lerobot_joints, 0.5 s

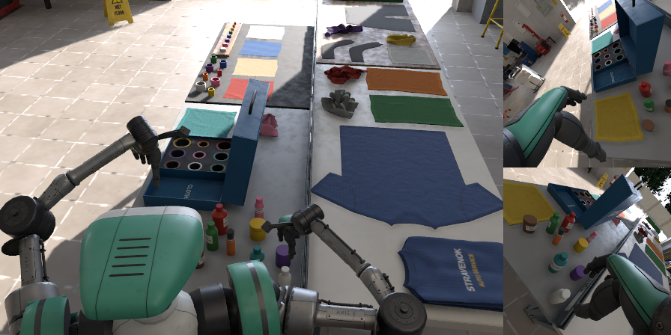R joints 97 119 -80 140 82 -62 25, 351 -383 1001, -1 0 -100, 100 -1 -1, 59, tips 15 10 124, 23 84 125, 6 84 125, -10 40 66, -21 39 60. L joints 118 13 -75 81 -108 99 -116, 532 -39 1200, 0 0 -100, -100 0 0, 96, tips 15 12 123, 21 -106 124, 4 -106 125, -13 -107 122, -28 -104 102. Torso joints 236. Base. Camera -601 -44 2002, 79 -19 -58, -24 -97 0
{"right_j1.pos": 97.2, "right_j2.pos": 118.6, "right_j3.pos": -80.2, "right_j4.pos": 140.1, "right_j5.pos": 82.5, "right_j6.pos": -62.2, "right_j7.pos": 25.4, "right_grip.pos": 62, "right_thumb_x.pos": 14.9, "right_thumb_y.pos": 9.5, "right_thumb_z.pos": 124.4, "right_index_x.pos": 23.5, "right_index_y.pos": 83.7, "right_index_z.pos": 125.4, "right_middle_x.pos": 5.9, "right_middle_y.pos": 83.8, "right_middle_z.pos": 125.4, "right_ring_x.pos": -10.1, "right_ring_y.pos": 40.3, "right_ring_z.pos": 66.4, "right_little_x.pos": -21.4, "right_little_y.pos": 39.0, "right_little_z.pos": 59.9, "left_j1.pos": 118.3, "left_j2.pos": 12.8, "left_j3.pos": -74.6, "left_j4.pos": 80.7, "left_j5.pos": -107.8, "left_j6.pos": 98.5, "left_j7.pos": -115.6, "left_grip.pos": 100, "left_thumb_x.pos": 15.0, "left_thumb_y.pos": 12.0, "left_thumb_z.pos": 123.1, "left_index_x.pos": 21.1, "left_index_y.pos": -105.7, "left_index_z.pos": 124.2, "left_middle_x.pos": 4.0, "left_middle_y.pos": -106.2, "left_middle_z.pos": 125.3, "left_ring_x.pos": -12.6, "left_ring_y.pos": -106.9, "left_ring_z.pos": 121.5, "left_little_x.pos": -28.2, "left_little_y.pos": -104.4, "left_little_z.pos": 102.2, "t1.pos": 236.1, "forward.pos": 0.0, "left.pos": 0.0, "turn_left.pos": 0.0}

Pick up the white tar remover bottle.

{"right_j1.pos": 95.9, "right_j2.pos": 119.2, "right_j3.pos": -82.1, "right_j4.pos": 140.5, "right_j5.pos": 80.3, "right_j6.pos": -59.7, "right_j7.pos": 25.8, "right_grip.pos": 48, "right_thumb_x.pos": 15.4, "right_thumb_y.pos": 16.7, "right_thumb_z.pos": 123.9, "right_index_x.pos": 23.5, "right_index_y.pos": 79.4, "right_index_z.pos": 125.4, "right_middle_x.pos": 5.9, "right_middle_y.pos": 79.5, "right_middle_z.pos": 124.9, "right_ring_x.pos": -10.0, "right_ring_y.pos": 40.3, "right_ring_z.pos": 64.9, "right_little_x.pos": -21.1, "right_little_y.pos": 39.3, "right_little_z.pos": 59.7, "left_j1.pos": 118.4, "left_j2.pos": 12.8, "left_j3.pos": -74.6, "left_j4.pos": 80.7, "left_j5.pos": -107.8, "left_j6.pos": 98.5, "left_j7.pos": -115.6, "left_grip.pos": 100, "left_thumb_x.pos": 15.0, "left_thumb_y.pos": 12.0, "left_thumb_z.pos": 123.1, "left_index_x.pos": 21.1, "left_index_y.pos": -105.7, "left_index_z.pos": 124.2, "left_middle_x.pos": 4.0, "left_middle_y.pos": -106.2, "left_middle_z.pos": 125.3, "left_ring_x.pos": -12.6, "left_ring_y.pos": -106.9, "left_ring_z.pos": 121.5, "left_little_x.pos": -28.2, "left_little_y.pos": -104.4, "left_little_z.pos": 102.2, "t1.pos": 236.1, "forward.pos": 0.0, "left.pos": 0.0, "turn_left.pos": 0.0}
